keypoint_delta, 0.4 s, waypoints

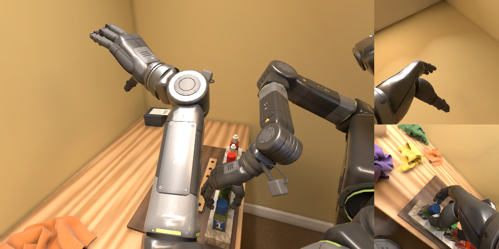R 84 435 332, 0 100 0, -99 0 16, 42, tips 15 19 124, 24 75 125, 6 75 126, -10 41 66, -21 39 59. L -161 87 449, -74 34 58, 27 94 -21, 96, tips 15 12 123, 21 -106 124, 4 -106 125, -13 -107 122, -28 -104 102. Camera 574, -1 49 87, 100 2 0

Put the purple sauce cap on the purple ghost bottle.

R470462525496499500504499498t500500500i500501500m500499500r500500500l500501499 L500499500500502499500502499
